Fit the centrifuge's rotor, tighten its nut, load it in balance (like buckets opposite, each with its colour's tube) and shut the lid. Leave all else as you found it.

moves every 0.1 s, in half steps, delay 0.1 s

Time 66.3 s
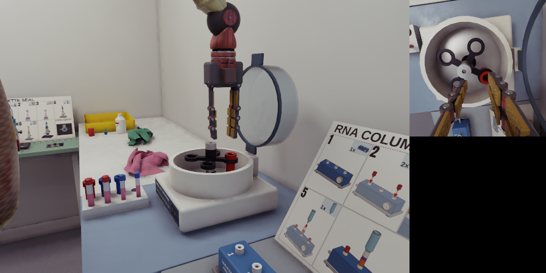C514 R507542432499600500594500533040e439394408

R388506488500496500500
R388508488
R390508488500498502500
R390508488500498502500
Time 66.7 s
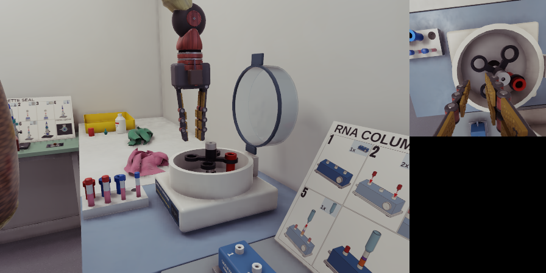C514 R486543430500600501594500535028e430386407

R391508486500498502500
R389508486500496502500
R389506486
R389508486
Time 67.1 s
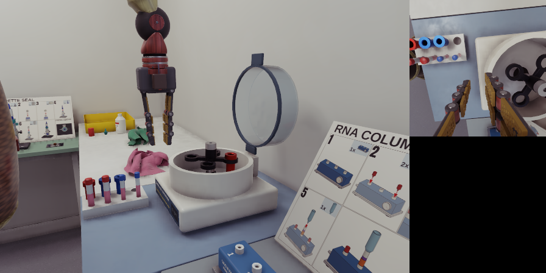C514 R464545428500600500593500537028e422381408

R391508486500498502500
R395516487
R403528488500496502500
R421544489
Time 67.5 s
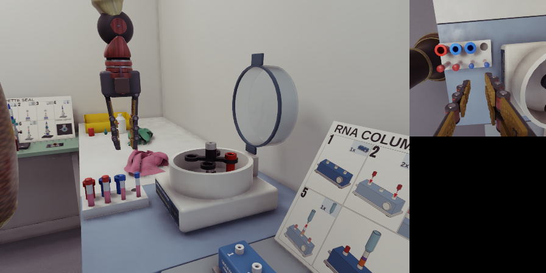C514 R442547425500600500592500538028e414378409

R445558492
R469560494500498500500
R487550495
R496530497
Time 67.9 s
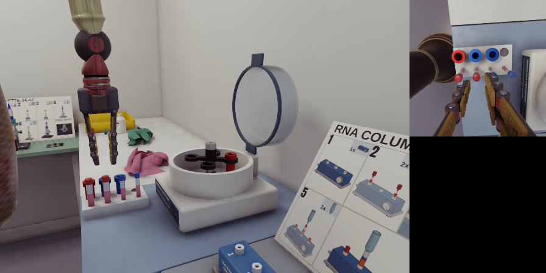C514 R430559424499600499592501540028e417387415

R498512498
hold
hold
hold
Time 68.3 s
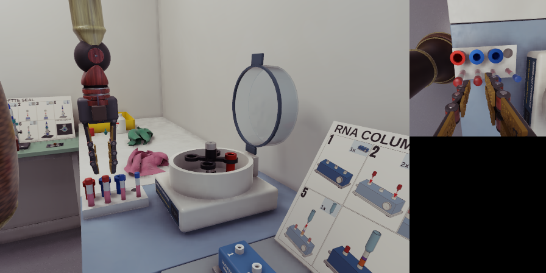C514 R430562424499600500592501540028e417389416

hold
hold
R501498496
R501498496
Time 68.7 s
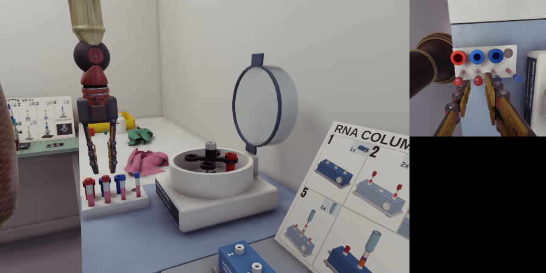C514 R430562424499600500592501540028e417389416

R501498496
hold
hold
hold
R500512500
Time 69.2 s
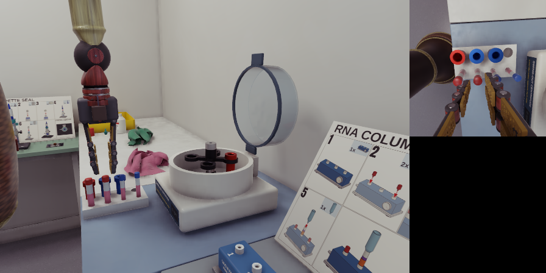C514 R430563424499600500592501540028e418389416

R500524500502500500486
R498530498
R500524498
R498514498
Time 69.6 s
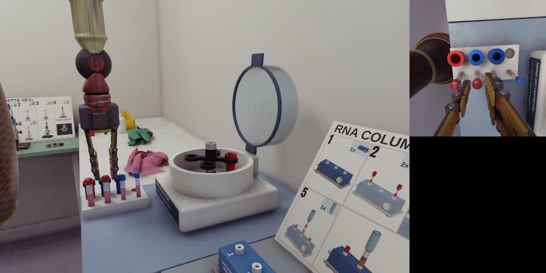C514 R430568424499600500592501540028e419393417

Re509508506
R498496498500500500500
hold
hold
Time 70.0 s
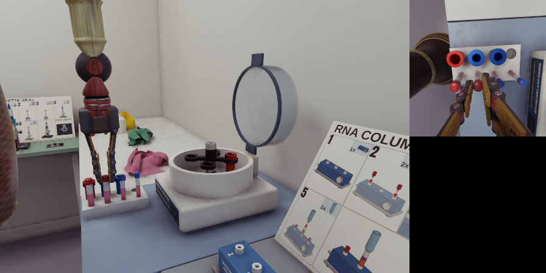C514 R430569424499600500592501540017e418396415

hold
hold
hold
hold
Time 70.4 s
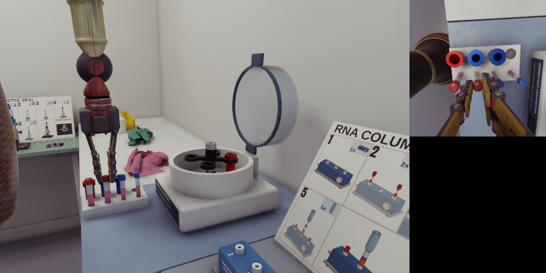C514 R430569424499600500592501540017e418396416

hold
R498472498
R498442498
R500410498
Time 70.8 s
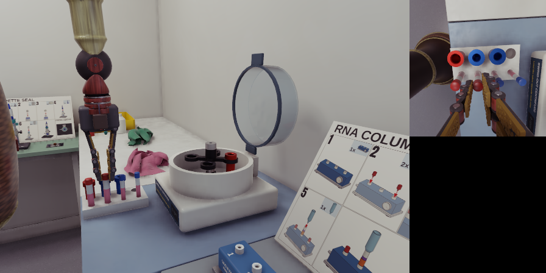C514 R430566424499600500592501540017e418394416

R500396498
R508388499
R522394500
R552408504
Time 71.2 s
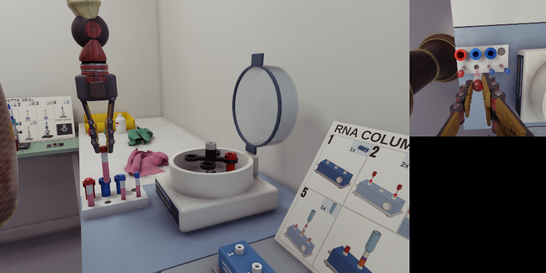C514 R431546424500600500592500540017e409377410

R580426507
R602446511
R612462510
R616470511
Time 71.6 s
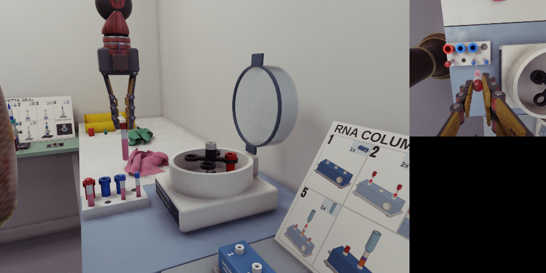C514 R448533426498600500592501540017e407369405

R614470511
R612468510
R610468510
R610470510
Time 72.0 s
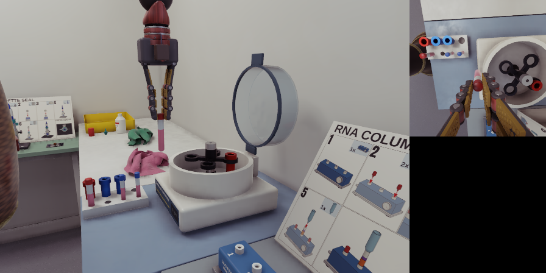C514 R474527428498600500592502540017e417372404

R612472510
R614472513
R612472512
R606476511
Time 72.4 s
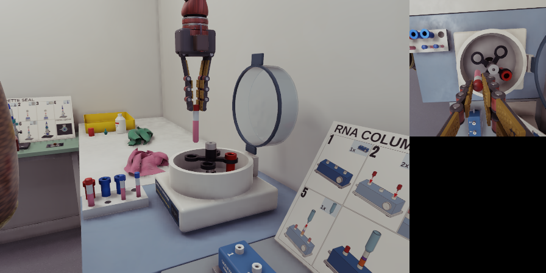C514 R497522431498600500591502540017e427378404

R596486510
R574508508
R550532507
R524544504
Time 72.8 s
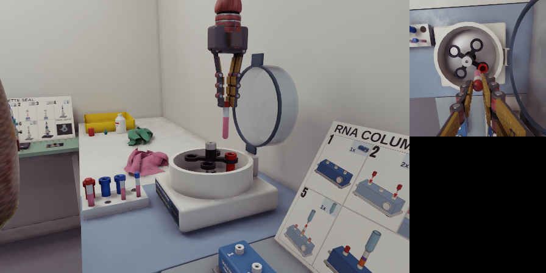C514 R514524432498600500592502540017e437387405

R508540501
R498522500
hold
hold
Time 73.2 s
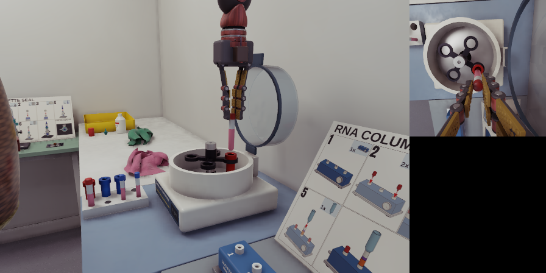C514 R515530433499600500592501540017e439391406

hold
hold
hold
R498496502
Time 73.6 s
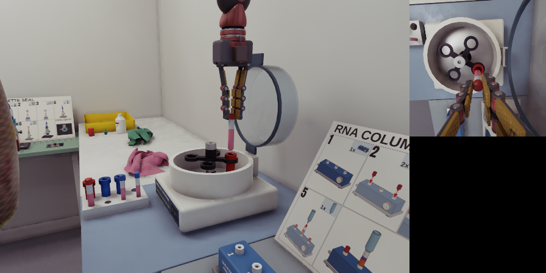C514 R515530433499600500592501540017e439391406

R495496503
hold
R494496501
hold
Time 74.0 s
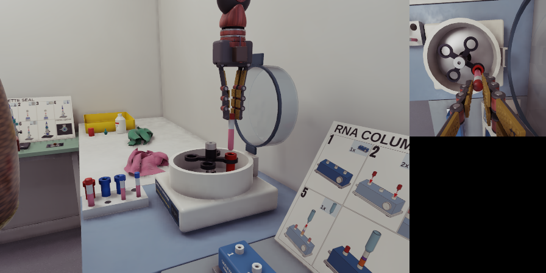C514 R515530433499600500592501540017e439391406

hold
hold
R498506502
R499516504
R497524504
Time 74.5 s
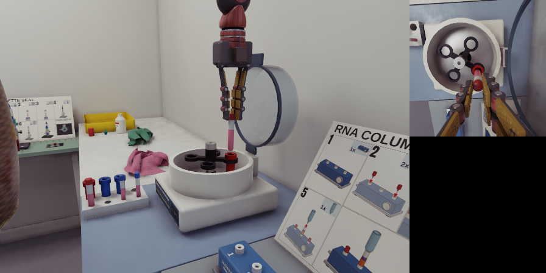C514 R515531433499600500592501540017e439391406

R498526502
R496536499
R496546497502500498500
R496554497
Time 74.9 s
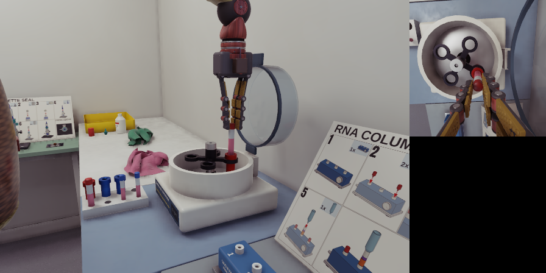C514 R515538433499600500592501540017e442395407

R496554497
R498544500
R498532500
R498514500
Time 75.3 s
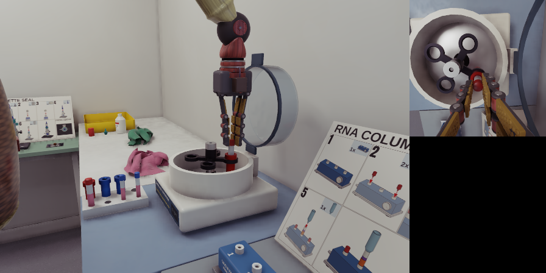C514 R515549433499600501592501540017e445404408

R496502499
hold
hold
hold
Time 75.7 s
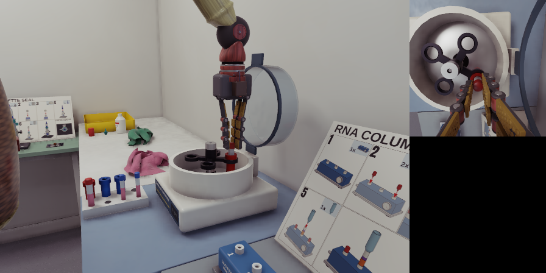C514 R515550433499600501592500540017e445404408

R498496502498500500510
hold
hold
R496496499
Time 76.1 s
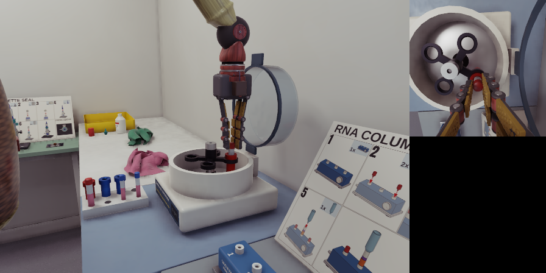C514 R515550433499600500592501540017e445404409

hold
hold
hold
hold
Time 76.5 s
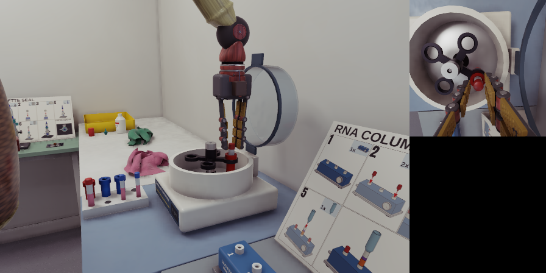C514 R515550433499600500592501540027e445404408

R496484499500498500500
R496462499500496500500
R494448501500492500500
R488450500500486500500
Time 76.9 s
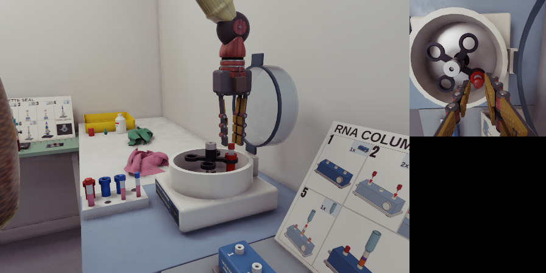C514 R515546433499600500591500542027e445402408

R472466499500482500512
R451482499500480500500
R427498499500476500500
R407506497500470500500
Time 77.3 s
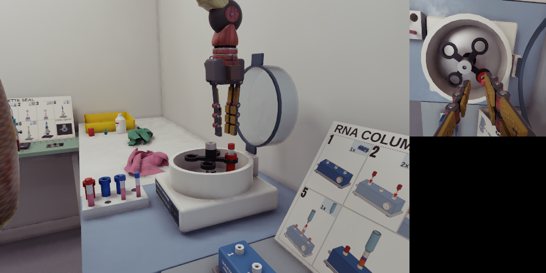C514 R509541433499600500585500553027e440395407

R395510497500466500500
R389510496500466502500
R387512497500466502500
R389512498500466502500
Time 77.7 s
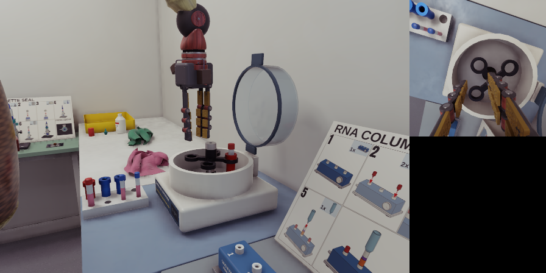C514 R488543432499600500570500571039e432388408

R389514496498464500500
R389512496500464500500
R389512496500464502500
R389512496500466502500
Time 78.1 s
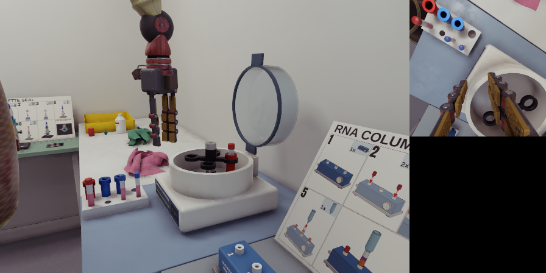C514 R463546432500600500548500588039e422382411

R389512496500466502500
R389512496500464500500
R391512496500464500500
R389514494500464502500
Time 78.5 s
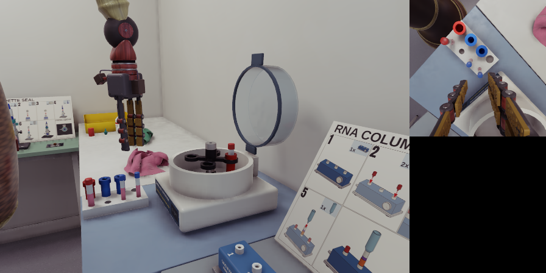C514 R444549431500600499528500596039e415380413

R391514494500466502500
R397516495500466502500
R411526496500466502500
R434540496500468500500
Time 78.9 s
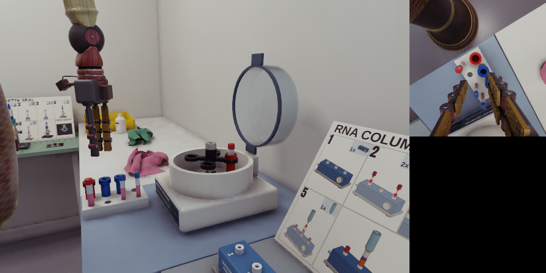C514 R423552431500600499503501600039e407380418

R460548497500472500500
R480544496500480500500
R492530499502488500500
hold
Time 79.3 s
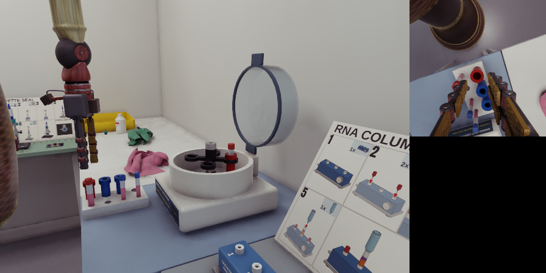C514 R415561431500600499486501599039e404387421

hold
R500496498500500500500
hold
R499498496
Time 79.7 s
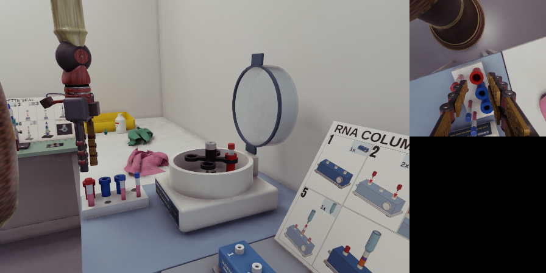C514 R415562431499600499485501599039e406389422

hold
R501502496
R503522496
R503546494500500500489
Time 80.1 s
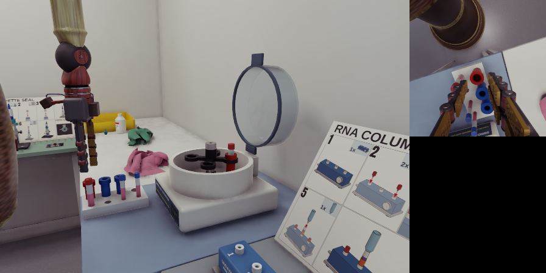C514 R415563431499600499485501599039e406389422

R503556494
R501548496
R499528496
hold
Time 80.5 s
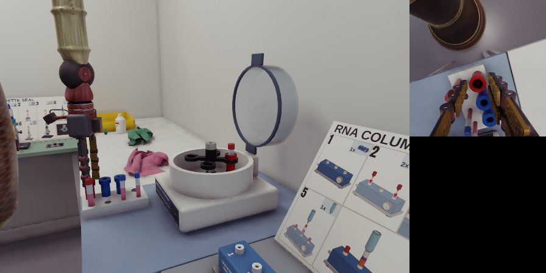C514 R416574430499600499485501599036e407401422

hold
hold
R500498498
hold
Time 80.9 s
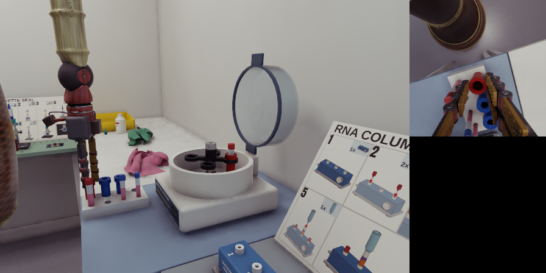C514 R415574430499600499485501599031e407401422

hold
hold
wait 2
R501496494
hold
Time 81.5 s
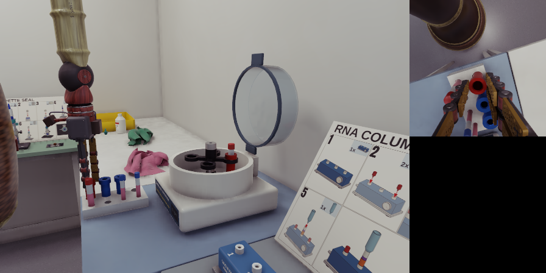C514 R416574430499600499485501599031e407401422

hold
hold
hold
R500472498
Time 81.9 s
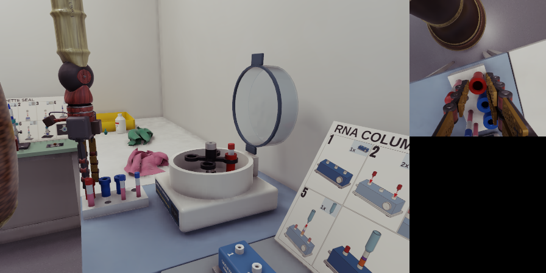C514 R416574430499600499485501599032e407401422

R501446496
R501418496
R499406496
R507402497e471418470
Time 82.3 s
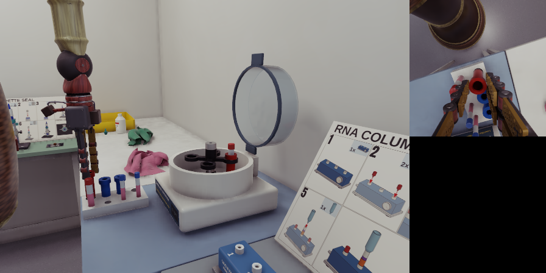C514 R416563430500600500485500599032e405387420

R520408500e465430457
R546422502
R572436505
R594458507
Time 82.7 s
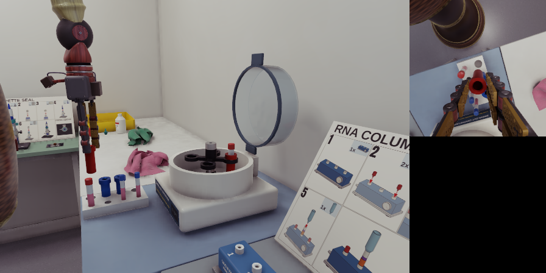C514 R422546430500600499485500599031e400375412

R608470510500500500500
R610480508
R610480508
R606480507
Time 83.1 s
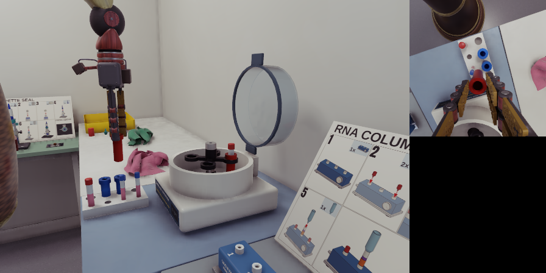C514 R441541432499600500485500599031e406375410

R606478507
R606480509
R608482510
R604482509
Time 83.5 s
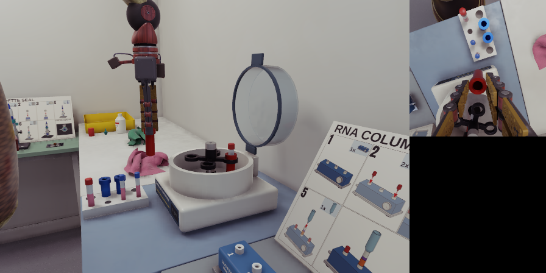C514 R462538434499600500485500599031e415378409

R598482508
R582484507
R562490505502500498500
R536502505
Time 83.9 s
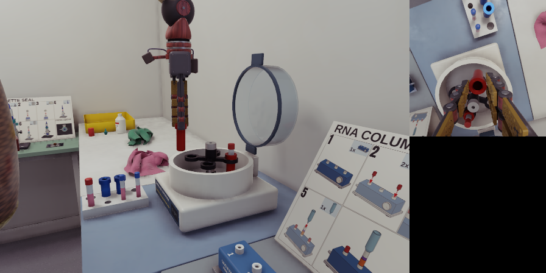C514 R484535436499600500485500599031e425384409

R518512501
R504512501
R500502500
hold
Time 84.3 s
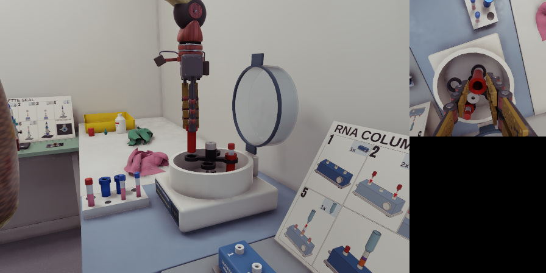C514 R488538437499600500485499599031e427386409

hold
hold
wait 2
R498496502
hold
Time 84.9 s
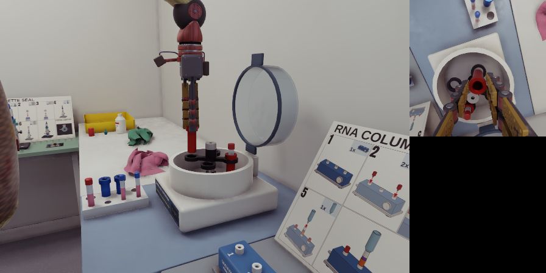C514 R488538437499600500485499599031e427386409

hold
hold
R498506500
R498516500
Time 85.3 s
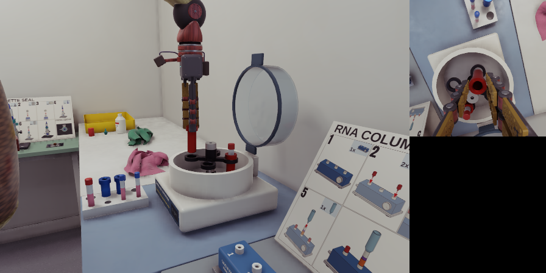C514 R488538437499600500485499599031e427386409

R496524499
R496524499
R496532499
R498540500
